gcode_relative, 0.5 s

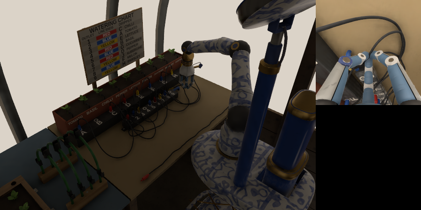R 543 -262 62, -1 -1 -100, -61 79 0, 0, tips 0 -6 147, 8 6 148, -7 5 147. Base. Camera -322 887 1037, 55 -57 -62, -73 -68 -1

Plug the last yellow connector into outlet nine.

G91 G1 X1.0 Y-0.3 Z6.2 A0.0 B0.0 C0.0 S1.4
